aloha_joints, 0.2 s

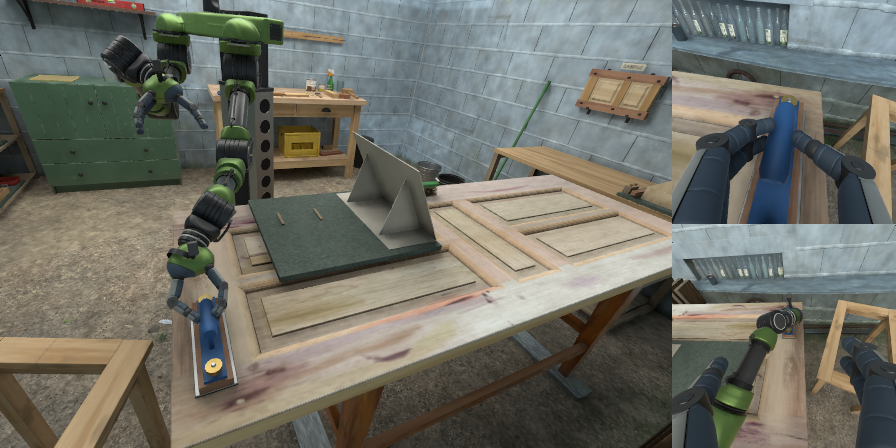R joints -50 64 62 53 -86 68, 499 466 1157, 32 75 -57, 92 -39 0, 124, tips 0 -71 146, 12 70 147, -12 70 146. L joints 44 48 45 34 -37 73, 677 807 885, 32 78 -54, 92 -40 -3, 18, tips 0 15 142, 12 -17 145, -12 -21 146. Torso joints 496. Base. Camera 904 1234 1373, -73 -47 -51, -58 81 10
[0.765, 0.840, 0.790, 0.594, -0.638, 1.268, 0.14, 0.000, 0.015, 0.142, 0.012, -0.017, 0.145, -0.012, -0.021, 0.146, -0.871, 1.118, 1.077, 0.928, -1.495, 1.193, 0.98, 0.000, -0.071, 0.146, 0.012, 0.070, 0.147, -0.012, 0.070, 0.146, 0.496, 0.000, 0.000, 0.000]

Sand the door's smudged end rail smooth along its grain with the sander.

[0.746, 0.676, 1.070, 0.497, -0.741, 1.399, 0.02, 0.000, -0.007, 0.132, 0.012, 0.003, 0.137, -0.012, 0.002, 0.137, -0.871, 1.117, 1.081, 0.928, -1.498, 1.195, 0.98, 0.000, -0.071, 0.146, 0.012, 0.070, 0.146, -0.012, 0.070, 0.146, 0.496, 0.000, 0.000, 0.000]
